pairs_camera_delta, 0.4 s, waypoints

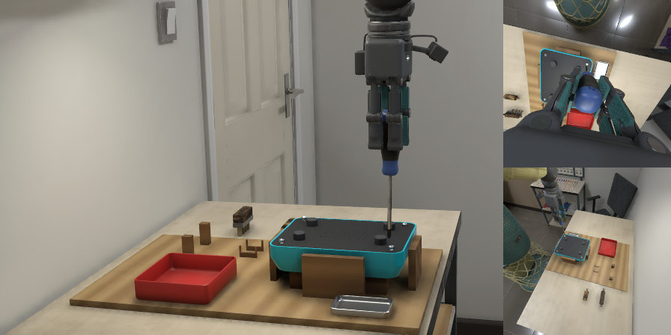R 210 -49 1253, 3 98 20, -39 20 -90, 31. Base. Camera 1339, -4 -98 -20

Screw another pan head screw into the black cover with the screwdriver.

position x=+0 y=-2 z=+0 rotation rx=-1.7 ry=-44.9 rz=-9.6 grip=-31 | base forward=+0 left=+0 turn_left=+0.0
